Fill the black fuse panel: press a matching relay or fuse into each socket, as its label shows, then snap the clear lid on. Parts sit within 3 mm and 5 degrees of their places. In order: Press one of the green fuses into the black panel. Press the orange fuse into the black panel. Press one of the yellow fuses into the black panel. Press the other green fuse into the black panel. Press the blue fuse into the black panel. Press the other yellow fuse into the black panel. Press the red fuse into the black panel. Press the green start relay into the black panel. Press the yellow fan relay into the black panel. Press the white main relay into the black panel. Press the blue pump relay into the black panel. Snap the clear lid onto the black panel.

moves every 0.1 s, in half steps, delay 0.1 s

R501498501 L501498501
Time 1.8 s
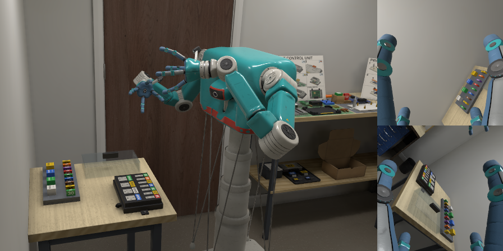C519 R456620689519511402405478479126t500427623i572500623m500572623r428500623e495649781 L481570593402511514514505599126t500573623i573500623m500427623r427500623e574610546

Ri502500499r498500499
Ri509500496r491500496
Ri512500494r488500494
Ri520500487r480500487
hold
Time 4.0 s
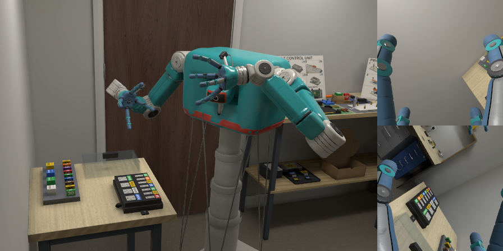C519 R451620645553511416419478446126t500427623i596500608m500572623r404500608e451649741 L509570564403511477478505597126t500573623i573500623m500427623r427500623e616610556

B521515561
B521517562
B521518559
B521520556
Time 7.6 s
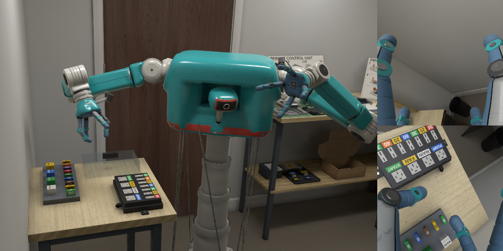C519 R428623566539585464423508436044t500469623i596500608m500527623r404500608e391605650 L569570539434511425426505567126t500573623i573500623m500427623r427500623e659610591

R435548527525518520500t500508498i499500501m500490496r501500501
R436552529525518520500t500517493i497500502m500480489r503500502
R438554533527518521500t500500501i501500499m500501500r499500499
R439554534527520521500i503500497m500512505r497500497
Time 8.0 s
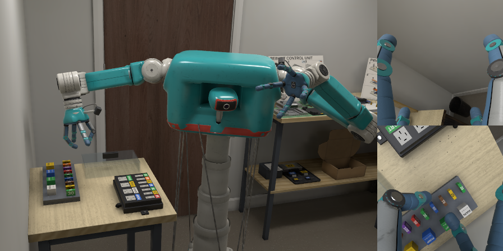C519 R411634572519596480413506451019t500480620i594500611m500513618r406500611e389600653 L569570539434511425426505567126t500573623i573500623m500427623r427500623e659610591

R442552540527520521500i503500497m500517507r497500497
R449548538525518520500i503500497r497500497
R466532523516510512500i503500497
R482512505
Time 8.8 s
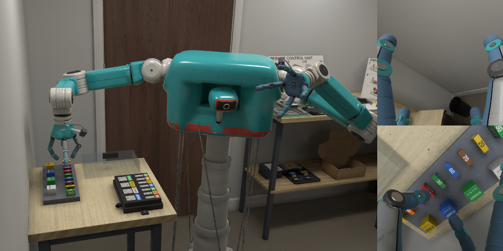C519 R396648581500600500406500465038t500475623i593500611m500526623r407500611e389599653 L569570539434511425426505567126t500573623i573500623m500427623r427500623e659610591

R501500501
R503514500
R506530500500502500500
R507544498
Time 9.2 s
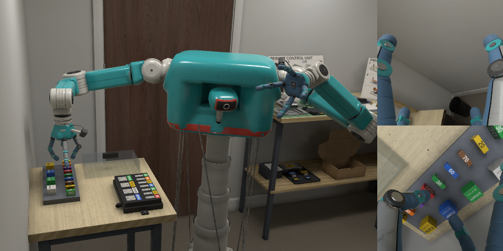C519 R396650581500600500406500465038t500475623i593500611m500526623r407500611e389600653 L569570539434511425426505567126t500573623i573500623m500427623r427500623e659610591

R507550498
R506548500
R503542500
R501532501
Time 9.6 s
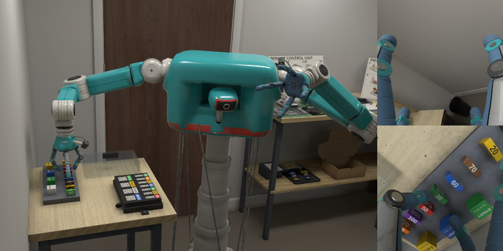C519 R398660580500600500406500466038t500475623i593500611m500526623r407500611e391606653 L569570539434511425426505567126t500573623i573500623m500427623r427500623e659610591

R501522501t500504500i503500497m500496500
R501510501t500511500m500489500
R501504501t500504499m500493498r497500498
Rt500509495i501500499m500485493r499500500
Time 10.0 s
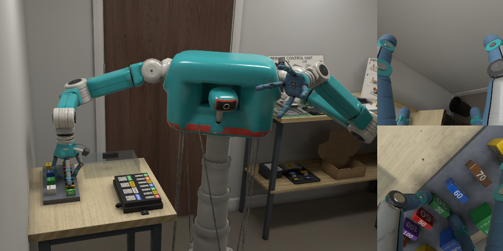C519 R398666580500600500406500466030t500479623i593500611m500522623r407500611e391608653 L569570539434511425425505567126t500573623i573500623m500427623r427500623e659610591

Rt500515491i498500502m500479487r503500502
R499498501t500516491i495500504m500479488r506500505
Rt500516492i494500504r506500505
Ri494500504r506500504
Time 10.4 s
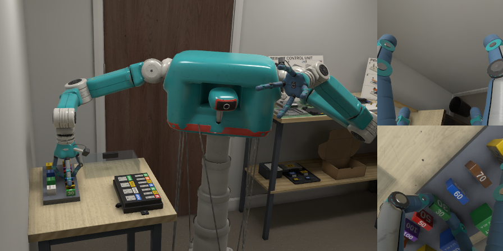C519 R398666581500600500406500466023t500481622i592500612m500518621r408500612e391608653 L570570539434511425425505567126t500573623i573500623m500427623r427500623e659610591

Rr506500504
Ri494500504
hold
R499496501
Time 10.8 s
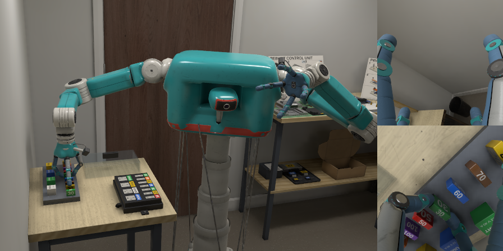C519 R398665581500600500406500466023t500481622i590500613m500518621r410500613e391608653 L570570539434511425425505566126t500573623i573500623m500427623r427500623e659610591

R500472500
R507446501
R530430503i494500503r506500504
R556432507i494500503r506500503
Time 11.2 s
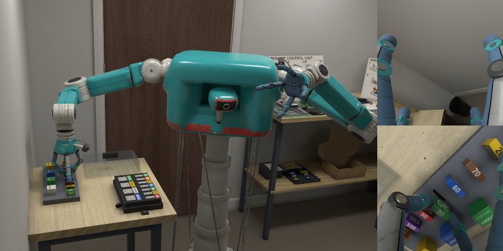C519 R398660580500600500406500466023t500481622i586500616m500518621r414500616e391606653 L569570539434511425426505567126t500573623i573500623m500427623r427500623e659610591

R578454509i494500503r505500503
R591476510i495500503r504500502
R598492508i496500502r504500502
R598496508i496500502e511516464
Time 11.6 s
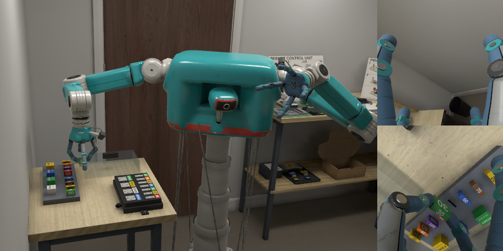C519 R411650582500600500406500466023t500481622i580500619m500518621r419500620e391604650 L569570539434511425425505566126t500573623i573500623m500427623r427500623e659610591

R598498511e511510461
R598498511r502500501e512504454
R597498509e514502445
R597500509e518498438
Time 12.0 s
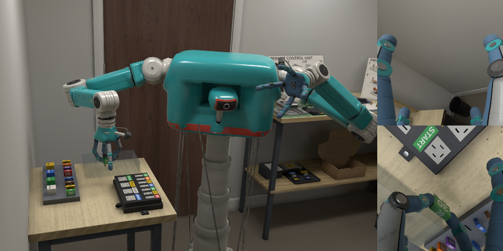C519 R433650584500600500406500466023t500481622i576500622m500518621r423500621e393607642 L569570539434511425425505566126t500573623i573500623m500427623r427500623e659610591

R597504509e525510436
R587510508e531512439
R561522507e525518461
R534528504500498500500e515516481
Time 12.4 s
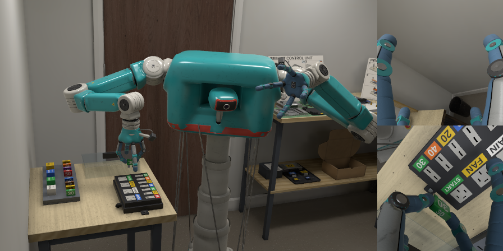C519 R456652586500600500406500466023t500481622i575500622m500518621r424500622e398608628 L569570539434511425425505566126t500573623i573500623m500427623r427500623e659610591

R514520502e508514494
R504504501
hold
hold
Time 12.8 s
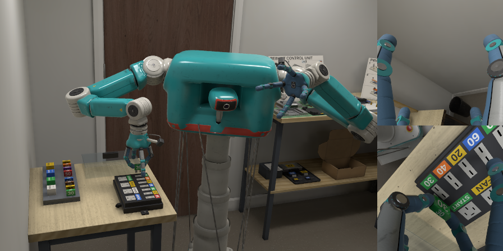C519 R461656586500600500406500465023t500481622i575500622m500518621r424500622e401611626 L569570539434511425425505566126t500573623i573500623m500427623r427500623e659610591

R499498501
hold
R499496501
hold
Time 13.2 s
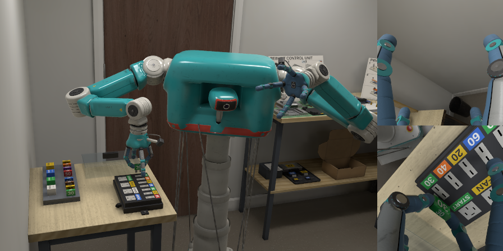C519 R460656586500600500406500465023t500481622i575500622m500518621r424500622e400611626 L569570539434511425426505567126t500573623i573500623m500427623r427500623e659610591

hold
hold
R504496498500504500500t500524485i501500499m500469479r499500499
R507498498500506500500t500531477i501500500m500461467
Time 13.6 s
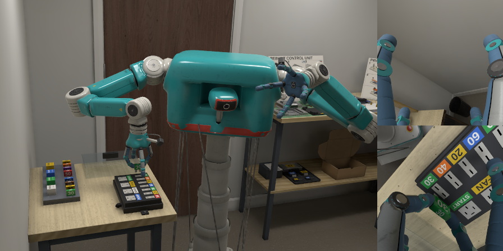C519 R460656586500600500406500465023t500481622i575500622m500518621r424500622e400611626 L569570539434511425426505567126t500573623i573500623m500427623r427500623e659610591

R506506500t500531476m500461466r500500499
R503516500m500460466r501500500
R501516501t500530477i499500500
R501510501
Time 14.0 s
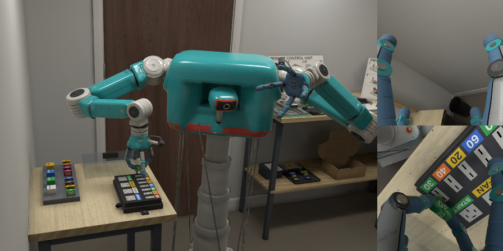C519 R461657586500600500405500468022t500483621i577500621m500518621r424500621e401612625 L569570539434511425426505567126t500573623i573500623m500427623r427500623e659610591

R500508500
R499508501
hold
hold
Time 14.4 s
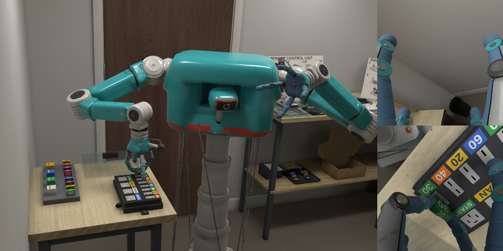C519 R461660586500600500405500467022t500483621i576500622m500518621r424500621e402613626 L569570539434511425426505567126t500573623i573500623m500427623r427500623e659610591

hold
R501508501
R501514501
R500518503
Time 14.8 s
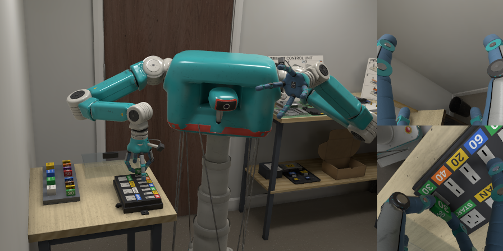C519 R461660586500600500405500467022t500483621i576500621m500518621r424500621e402614626 L569570539434511425426505567126t500573623i573500623m500427623r427500623e659610591

R499522501t500528479m500459465
R499526501
R499524501
R499522501
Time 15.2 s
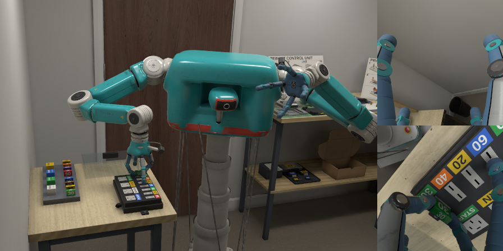C519 R462663586500600499406500467022t500483620i576500621m500518621r424500621e402615627 L570570540434510425426505567126t500573623i573500623m500427623r427500623e659610591

hold
hold
hold
R497504500
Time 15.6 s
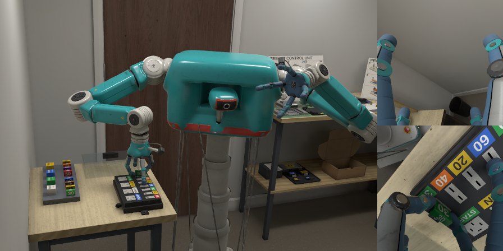C519 R462664586500600499405499467022t500484620i576500621m500519621r424500621e402615627 L570570540434510425426505567126t500573623i573500623m500427623r427500623e659610591

R497494500t500522486m500466476
R499494501t500508496m500486494
R499494501t500500499m500501500
Rt500500499
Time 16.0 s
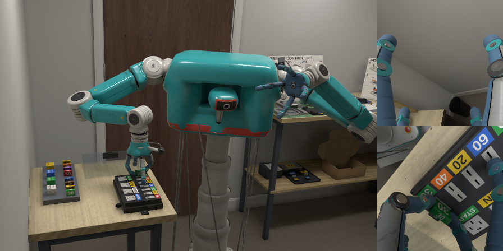C519 R461663586500600500405500467023t500482621i576500621m500519622r424500621e402615627 L569570539434511425426505567126t500573623i573500623m500427623r427500623e659610591

R499490501
R493466502t500501499m500500499
R483444504t500499500i503500499m500502500r497500499
R452446511
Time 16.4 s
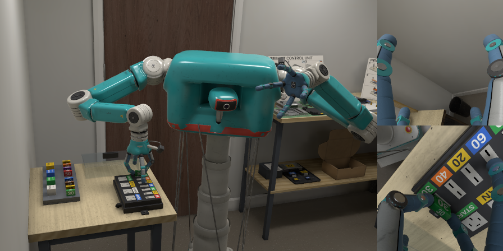C519 R461660586500600500405500467027t500479621i576500621m500520622r424500621e401613627 L569570539434511425426505567126t500573623i573500623m500427623r427500623e659610591

R422460521t500498501i509500496m500503501r491500496
R406478526t500497502i511500493m500503501r487500493
R404490526t500496502i511500493m500503501r488500492
R399496525i510500493r492500494
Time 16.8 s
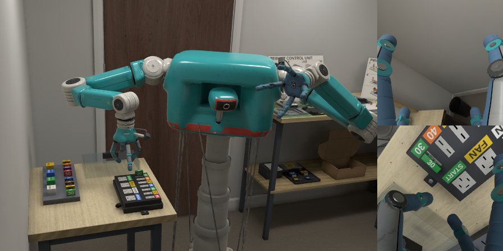C519 R449652588500600500405500468030t500479621i582500619m500523622r418500619e393602638 L569570539434511425426505567126t500573623i573500623m500427623r427500623e659610591

R402498525t500498501i508500494r494500495
R402498525t500498500i505500496r494500495
R402498525t500499500r494500494
R399498525i502500498r497500497
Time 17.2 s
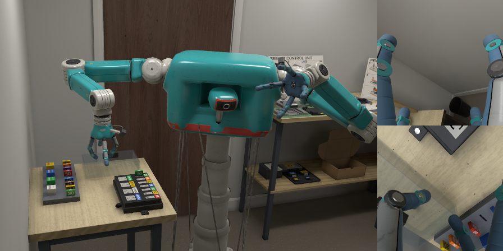C519 R425652594500600500405500467036t500475623i594500610m500525623r407500612e388586655 L569570539434511426426505567126t500573623i573500623m500427623r427500623e659610591

R401498523r498500498
R401500523500498500500r498500498
R406504523i502500498r498500498
R423514519
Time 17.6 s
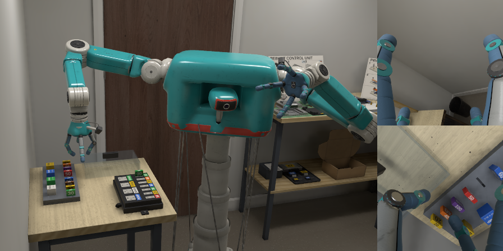C519 R405652598500600500406500467037t500475623i595500610m500525623r407500611e389570665 L569570539434511425426505567126t500573623i573500623m500427623r427500623e659610591

R446524515
R472518510r498500498
hold
Rr498500498
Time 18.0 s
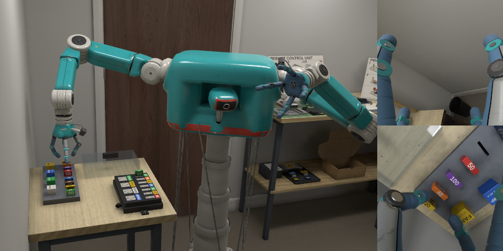C519 R390656602500600500406500467037t500475623i594500610m500525623r408500612e390567666 L569570539434511425426505567126t500573623i573500623m500427623r427500623e659610591

Rr498500498
R500498500r498500498
hold
R503504500
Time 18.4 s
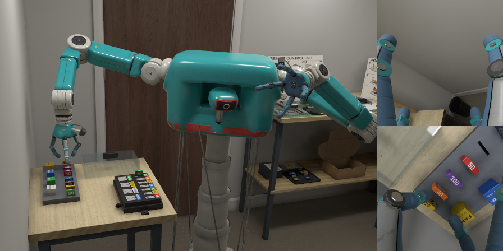C519 R390656602500600500406500466037t500475623i594500610m500525623r409500613e390567666 L569570539434511425426505567126t500573623i573500623m500427623r427500623e659610591

R506518500r496500497
R506528500
R503532500
R501528501500502500500r497500497
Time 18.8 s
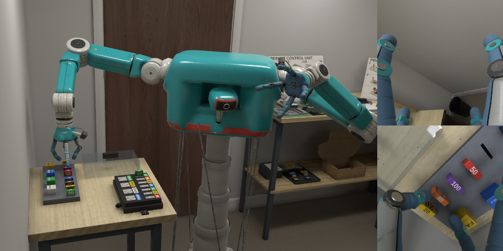C519 R391660602500600500406500466037t500475623i594500610m500525623r408500612e389572666 L569570539434511425426505567126t500573623i573500623m500427623r427500623e659610591

R501520501r497500497
R501512501t500508500i502500498m500493500
Rt500503500m500498500
R500500500t500507497i500500499m500489496r498500498
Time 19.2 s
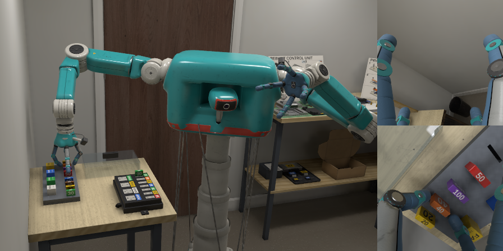C519 R391665602500600500406500467034t500476623i594500610m500524623r407500612e388576665 L569570539434511425426505567126t500573623i573500623m500427623r427500623e659610591

Rt500505500i502500498m500496500r496500497
Rt500500501m500501501
Rt500505498i502500498m500492497r497500498
Rt500512493i499500500m500481490r501500501
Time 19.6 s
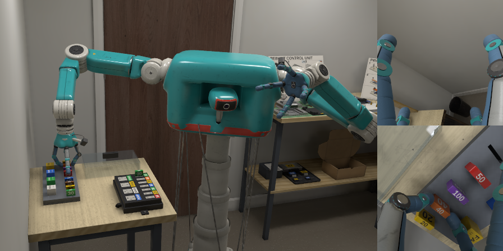C519 R391665602500600500405500467027t500480623i593500611m500521623r406500611e388577665 L569570539434511425426505567126t500573623i573500623m500427623r427500623e659610591

Rt500516491i497500503m500476486r505500504
Ri496500503r506500505
R501498501t500516492i496500503m500477487r506500504
Rr505500504
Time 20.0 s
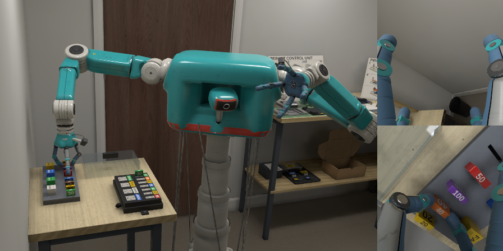C519 R391665602500600500405500467023t500482622i589500615m500519622r409500613e388577665 L569570539434511425426505567126t500573623i573500623m500427623r427500623e659610591

Ri497500502r505500503
Rr505500503
hold
R501494501i498500501r504500502
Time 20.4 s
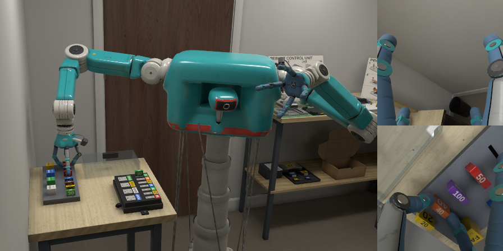C519 R391665602500600500405500467023t500482622i585500617m500519622r416500618e388577665 L569570539434511425426505567126t500573623i573500623m500427623r427500623e659610591

R501470501i498500501r504500502
R507442498i497500502r504500502
R529430491i497500502r504500502
R554434485
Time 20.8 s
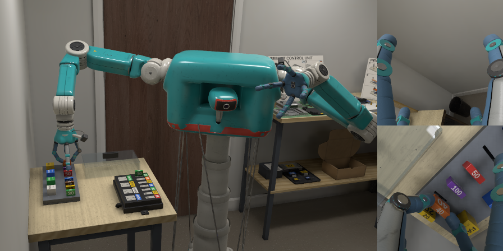C519 R392659601500600500405500467023t500482622i583500619m500519622r420500620e389572666 L569570539434511425426505567126t500573623i573500623m500427623r427500623e659610591

R577456478i499500500r503500501
R589480473
R595492470
R595498470500498500500i498500501
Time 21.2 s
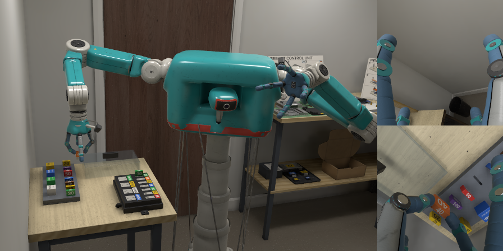C519 R407650597500600500405500467023t500482622i580500620m500519622r424500622e388573663 L569570539434511425426505567126t500573623i573500623m500427623r427500623e659610591

R596498468i496500502
R595498470e509570427
R596498471
R596498471
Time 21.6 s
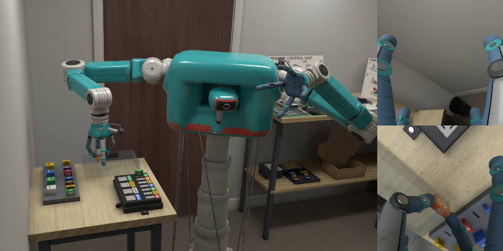C519 R428650590500600500406500467023t500482622i578500621m500519622r424500622e388591650 L569570539434511425426505567126t500573623i573500623m500427623r427500623e659610591

R596498471
R595500470
R593506471
R586514473499498499500
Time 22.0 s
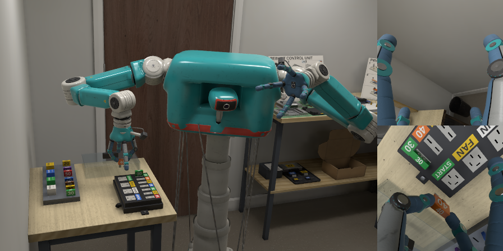C519 R449650584500600500406500467023t500482622i577500621m500519622r424500622e395604632 L569570539434511425425505566126t500573623i573500623m500427623r427500623e659610591

R561526483
R532532491
R513522498
hold
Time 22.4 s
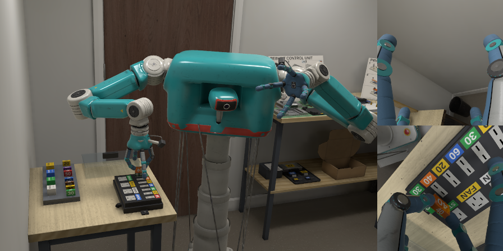C519 R463655579500600500406500466023t500482622i577500621m500519622r424500622e404612621 L569570539434511425426505567126t500573623i573500623m500427623r427500623e659610591

hold
R499498501
hold
hold
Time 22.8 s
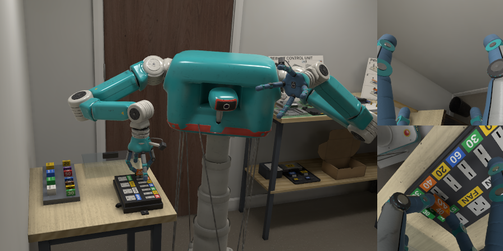C519 R463656579500600500406500466023t500482622i577500621m500519622r424500622e404613621 L569570539434511425426505567126t500573623i573500623m500427623r427500623e659610591

R504498501501502501500t500524484m500466476r499500500
R507502501t500531476m500459464
R506504500i499500500
R501506501m500459463r501500500
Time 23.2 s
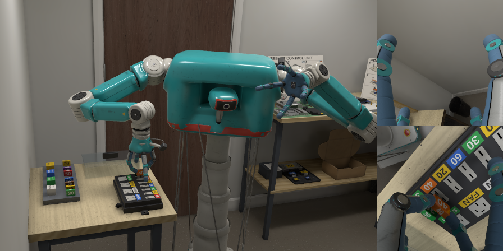C519 R464657579500600500406500467022t500483622i577500621m500518621r423500621e405613620 L569570539434511425426505567126t500573623i573500623m500427623r427500623e659610591

R500508503i499500500
R500508503
R501504501
hold
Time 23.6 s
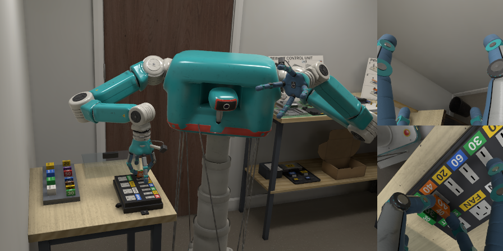C519 R464659579500600500406500467022t500483621i575500622m500518621r424500622e405614620 L569570539434511425426505567126t500573623i573500623m500427623r427500623e659610591

hold
R500510503
R500516503
R500520503503500500500
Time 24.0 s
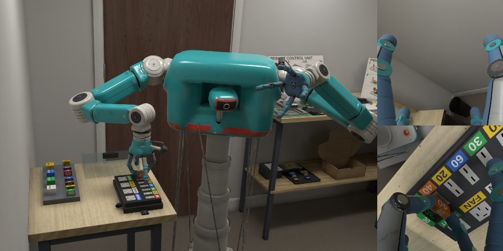C519 R464660579500600500406500467022t500483621i575500622m500519621r424500621e405614620 L569570539434511425426505567126t500573623i573500623m500427623r427500623e659610591

R499524501
R499528501
R500530503
R499524501
